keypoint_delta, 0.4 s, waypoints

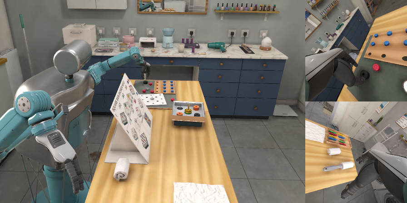R -229 516 573, 0 100 0, 71 0 -71, 96, tips 15 -12 123, 21 106 124, 4 106 125. L -42 695 1829, 0 100 -1, -58 -1 -82, 26, tips 15 -18 124, 15 -75 126, 6 -43 74. Base. Camera 1588, 0 44 90, 100 -1 0

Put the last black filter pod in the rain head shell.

R500500500 L499534501500500499500500499t500498500i500502500m500500500 B500500500
